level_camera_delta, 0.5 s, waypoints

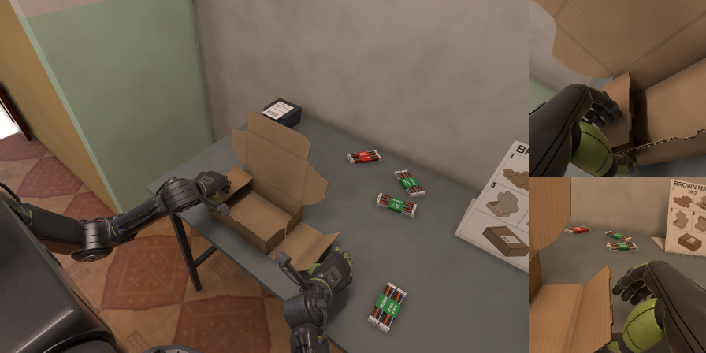R 150 708 415, -3 80 59, 83 -31 46, 50, tips 15 14 124, 21 79 125, 4 79 125, -12 80 122, -28 81 110. L -133 679 606, 1 96 27, -42 24 -87, 52, tips 15 -13 125, 21 -80 126, 4 -81 125, -12 -81 122, -27 -83 110. Base. Camera 759, 0 70 72, 100 0 0

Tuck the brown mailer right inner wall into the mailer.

R475522521503498502501t501500500i500500500r500499500l500499500 L496514498495499502485t500500500i500500500m500512500r500500500l500500500 B500500500
